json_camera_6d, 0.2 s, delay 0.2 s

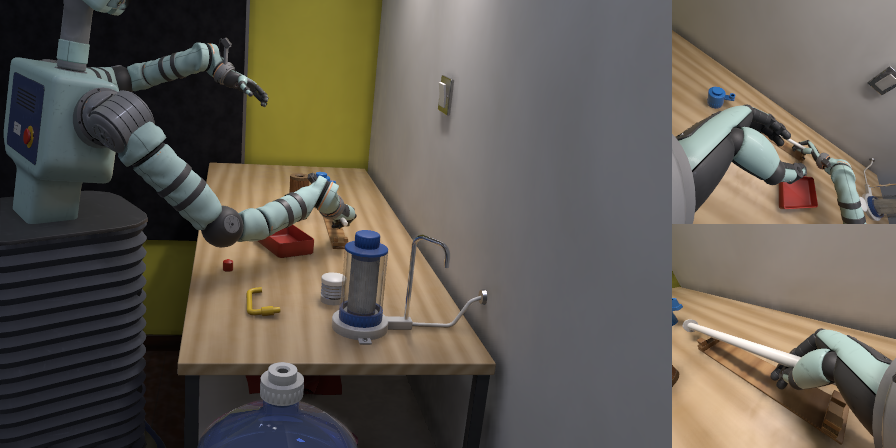R 0 -1 1951, -32 44 84, 94 3 34, 0, tips 10 46 100, 16 36 102, 4 32 100. L -213 -343 1972, 44 59 -68, -68 -27 -68, 37, tips 13 -15 104, 18 -64 105, 4 -64 105. Base. Camera 640, 7 -95 -31
{"right": {"position": [0.000, -0.001, 1.951], "rotation": [-0.122, -0.895, 0.429, 0.940, 0.035, 0.339], "gripper": 0.000, "thumb": [0.010, 0.046, 0.100], "index": [0.016, 0.036, 0.102], "middle": [0.004, 0.032, 0.100]}, "left": {"position": [-0.213, -0.343, 1.972], "rotation": [0.584, -0.760, -0.285, -0.683, -0.271, -0.678], "gripper": 0.037, "thumb": [0.013, -0.015, 0.104], "index": [0.018, -0.064, 0.105], "middle": [0.004, -0.064, 0.105]}, "base": [0.000, 0.000, 0.000]}

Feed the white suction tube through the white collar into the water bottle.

{"right": {"position": [0.000, 0.011, 1.956], "rotation": [-0.124, -0.887, 0.444, 0.944, 0.032, 0.328], "gripper": 0.000, "thumb": [0.015, 0.056, 0.096], "index": [0.016, 0.031, 0.100], "middle": [0.004, 0.034, 0.101]}, "left": {"position": [-0.214, -0.343, 1.972], "rotation": [0.584, -0.760, -0.285, -0.683, -0.271, -0.678], "gripper": 0.037, "thumb": [0.013, -0.014, 0.104], "index": [0.018, -0.064, 0.105], "middle": [0.004, -0.064, 0.105]}, "base": [0.000, 0.000, 0.000]}
